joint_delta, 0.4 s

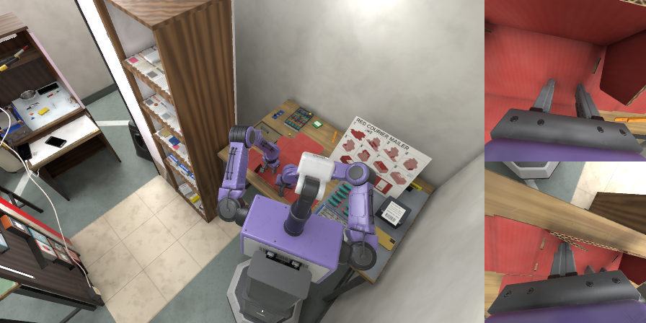R joints 113 -7 52 96 -65 -47 98, 414 105 175, 14 17 -98, -15 98 14, 0. L joints 125 12 15 100 -32 -28 17, 521 194 156, 13 -6 -99, 41 91 0, 42. Torso joints 795. Base. Camera -334 40 1442, 54 21 -82, 37 -93 0

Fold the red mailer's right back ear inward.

R593562439657375564607501 L486502496491495506495501 T498 B500500500
